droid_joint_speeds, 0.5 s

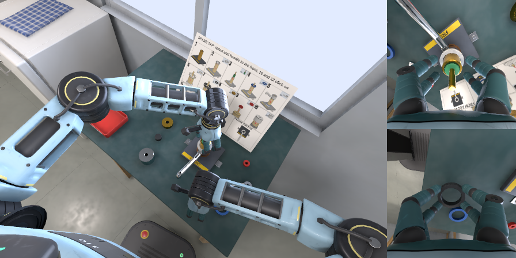R joints 93 36 -114 128 -103 71 -95, 321 -93 40, 0 0 -100, 99 15 0, 36, tips 18 -26 131, 19 26 130, -19 25 131, -19 -26 131. L joints 97 2 -109 66 -75 77 104, 511 -29 106, -1 0 -100, 74 68 0, 49, tips 18 33 131, 19 -32 131, -19 -32 131, -19 32 131. Torso joints 718. Base. Camera 193 -96 757, 46 17 -87, 43 -90 5

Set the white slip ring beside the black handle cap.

[-0.08, -0.04, -0.05, -0.07, -0.09, -0.05, 0.01, 0.82, 0.000, 0.000, 0.000, 0.000, 0.000, 0.000, 0.000, 0.000, 0.000, 0.000, 0.000, 0.000, -0.06, 0.00, -0.04, -0.02, -0.03, -0.06, -0.01, 0.56, 0.000, 0.000, 0.000, 0.000, 0.000, 0.000, 0.000, 0.000, 0.000, 0.000, 0.000, 0.000, 0.000, 0.000, 0.000, 0.000]
